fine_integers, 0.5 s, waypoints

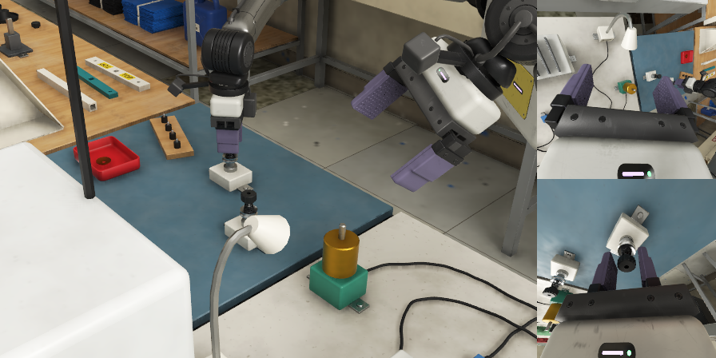R 545 -88 887, 0 0 -100, -15 -99 0, 35. L 377 408 1152, 68 -7 -73, 27 -90 34, 94. Base. Camera 540 1034 1490, -5 -85 -52, -100 5 1
54455,-8821,88725,31297,-2353,45,3483,37682,40790,115201,26680,5611,10251,9400,0,0,0

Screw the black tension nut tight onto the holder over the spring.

54482,-8822,88704,29026,11974,50,3483,37682,40795,115207,26680,5612,10253,9400,-7,11,-4
